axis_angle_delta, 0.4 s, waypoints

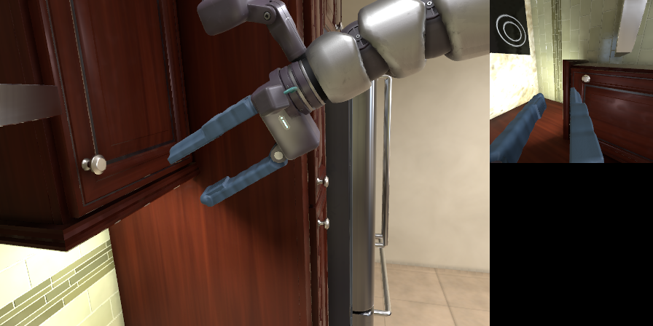R 404 439 1591, 63 64 -44, 18 44 88, 60. Camera -67 565 1684, 88 -42 -22, -44 -89 -7

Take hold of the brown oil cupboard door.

position: 3.3 5.9 1.4; rotation: 0.79 -0.43 -0.43 27.6
